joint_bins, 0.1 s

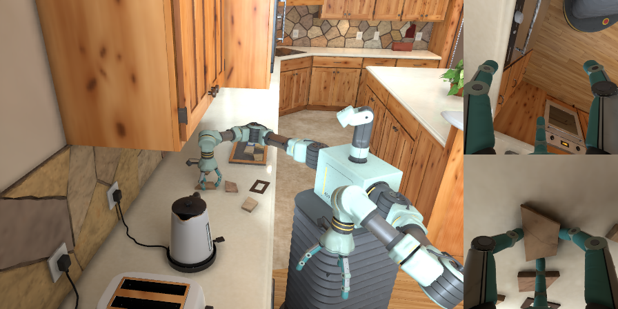R joints 88 71 -81 90 -131 119 -60, 463 -490 16, 0 0 -100, -78 -63 0, 62, tips 0 -39 146, 34 21 146, -34 19 146. L joints 102 66 -68 131 -130 142 -143, 363 319 148, 17 5 -98, -89 -42 -18, 142, tips 0 82 147, 71 -41 147, -71 -41 147. Torso joints 313. Base. Camera 901 911 891, -33 -83 -44, -93 37 1

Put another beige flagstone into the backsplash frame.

129 128 128 128 128 129 128 85 128 128 128 128 127 128 128 128 128 128 128 128 128 128 128 128 255 128 128 128 128 128 128 128 128 128 128 128 128 128
